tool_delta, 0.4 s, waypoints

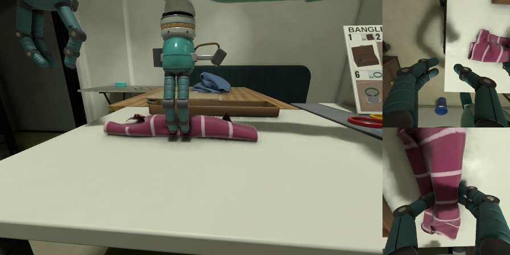R -21 92 330, 1 100 0, -8 0 -100, 38, tips 0 -28 145, 12 27 147, -12 27 146. L -259 -24 356, 0 100 -1, 99 0 -10, 29, tips 0 23 146, 12 -22 147, -12 -22 146. Base. Head -6 18. Camera 120, 0 31 95, 100 0 0

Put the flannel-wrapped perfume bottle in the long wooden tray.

R507484455500500500485t500516495i500487497m500487497 L500500500t500500500i500499500m500500500 B500500500
